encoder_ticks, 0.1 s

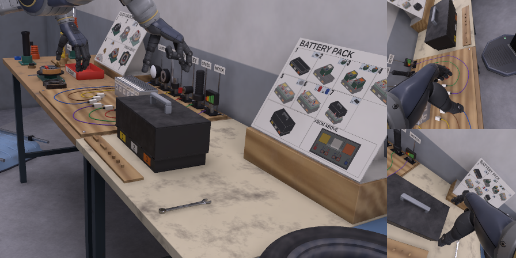R joints 79 102 -90 134 61 -73 82, 389 -271 284, 1 1 -100, 94 -33 0, 96, tips 15 -12 123, 24 106 124, 7 106 125, -10 41 66, -21 40 59. L joints 68 68 -80 99 85 -88 -47, 419 269 201, -7 25 -97, -25 93 26, 85, tips 15 3 124, 21 -97 125, 4 -97 125, -12 -98 122, -27 -94 107. Torso joints 636. Base. Camera -446 -1173 534, 69 65 -32, 70 -71 6
2943,3205,1023,3571,2744,1213,2986,96,15,-12,123,24,106,124,7,106,125,-10,41,66,-21,40,59,2821,2818,1139,3171,3018,1050,1510,85,15,3,124,21,-97,125,4,-97,125,-12,-98,122,-27,-94,107,636,0,0,2048

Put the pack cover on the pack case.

2956,3210,1031,3574,2755,1213,2975,96,15,-12,123,24,106,124,7,106,125,-10,41,66,-21,40,59,2821,2818,1140,3171,3017,1050,1510,85,15,3,124,21,-97,125,4,-97,125,-12,-98,122,-28,-97,106,636,0,0,2048
